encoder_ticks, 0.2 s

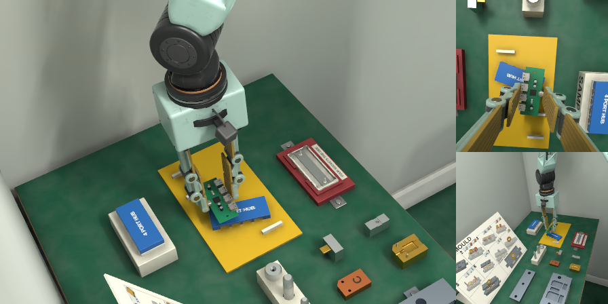R joints 45 45 109 -2 27 51, 543 -522 73, -2 0 -100, 100 -9 -2, 43. Torso joints 155. Camera 835 200 996, -28 -62 -73, -87 49 -8
2562,2556,3290,2029,2355,2634,43,155

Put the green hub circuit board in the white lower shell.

2578,2548,3316,2025,2344,2614,33,155
